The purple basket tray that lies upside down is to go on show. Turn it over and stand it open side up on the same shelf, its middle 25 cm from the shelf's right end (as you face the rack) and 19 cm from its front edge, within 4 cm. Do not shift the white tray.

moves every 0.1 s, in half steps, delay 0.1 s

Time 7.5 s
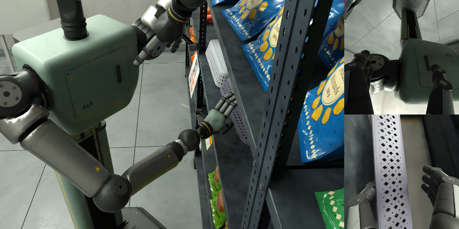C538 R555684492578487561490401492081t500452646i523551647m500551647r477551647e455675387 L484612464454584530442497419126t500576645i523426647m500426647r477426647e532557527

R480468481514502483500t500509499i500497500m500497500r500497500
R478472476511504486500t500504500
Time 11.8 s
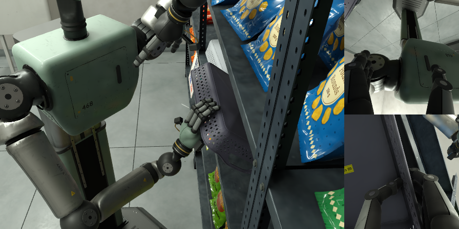C538 R528649448559425528432434467000t500495640i523507645m500510646r477511647e436683374 L484612464454584530442497419126t500576645i523426647m500426647r477426647e532557527

hold
R497496500
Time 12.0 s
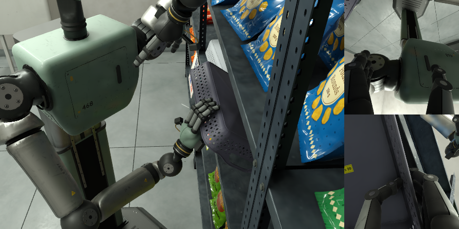C538 R528649447558424528431435466000t500495640i523507645m500509646r477511647e436683374 L484612464454584530442497419126t500576645i523426647m500426647r477426647e532557527

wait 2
R483488489498502493500
R468478473495502488500
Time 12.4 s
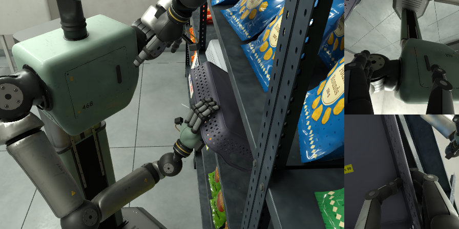C538 R528649447558424528431435466000t500495640i523507645m500509646r477511647e437683374 L484612464454584530442497419126t500576645i523426647m500426647r477426647e532557527

R452468460490502484500e486470442
R441462449484504482500
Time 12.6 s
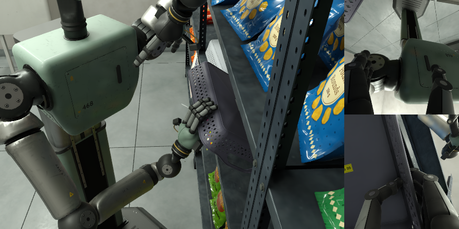C538 R525647445555422530429437469000t500495640i523508645m500509646r477511646e435682370 L484612464454584530442497419126t500576645i523426647m500426647r477426647e532557527

R433458439480506481500
R427456434477506481500
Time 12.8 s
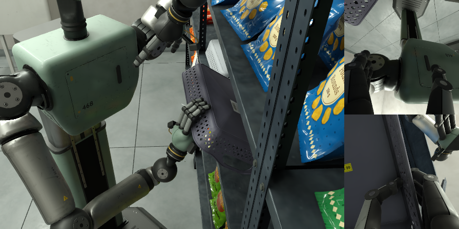C538 R519643439551421534425440474000t500495640i523508646m500509646r477510646e433677362 L484612464454584530442497419126t500576645i523426647m500426647r477426647e532557527

R421456429476508485500e441422402
R421460429474508491500t500511495i500492496r500487493e426412405
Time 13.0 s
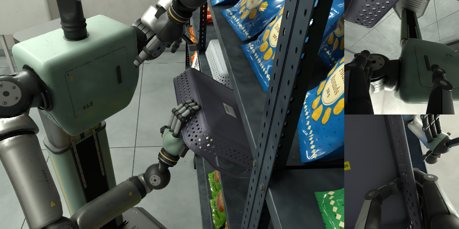C538 R511639432548422540421442481000t500495640i523508646m500509645r477509646e427671352 L484612464454584530442497419126t500576645i523426647m500426647r477426647e532557527

R422464428473506495500e405406411
R420470424472506503500e386396421
